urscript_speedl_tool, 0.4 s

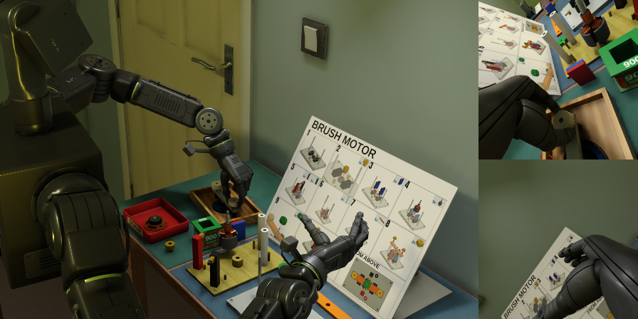R 166 634 1019, -2 -16 99, 100 -1 1, 81, tips 13 -10 103, 18 89 104, 3 90 105, -11 90 102, -24 88 86. L -10 829 1415, -1 100 2, -73 -2 68, 10, tips 15 -23 104, 12 -55 105, 6 -37 53, -8 -34 48, -18 -35 43. Base. Camera 884, 0 45 89, 100 0 0

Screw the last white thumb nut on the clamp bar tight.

speedl(in_tool([0.000, 0.000, 0.001, 0.00, 0.00, 0.00]), a=5) # right
rq_move(0) # right
set_thumb([0.000, 0.000, 0.000]) # right
set_index([0.000, 0.000, 0.000]) # right
set_middle([0.000, 0.000, 0.000]) # right
set_ring([0.000, 0.000, 0.000]) # right
set_little([0.000, 0.000, 0.000]) # right
speedl(in_tool([-0.002, -0.001, 0.001, 0.02, 0.00, 1.11]), a=5) # left
rq_move(255) # left
set_thumb([-0.003, -0.005, -0.002]) # left
set_index([0.000, 0.004, -0.004]) # left
set_middle([0.000, 0.000, 0.000]) # left
set_ring([-0.002, -0.002, -0.002]) # left
set_little([0.000, 0.000, 0.000]) # left
set_base([0.000, 0.000, 0.000])
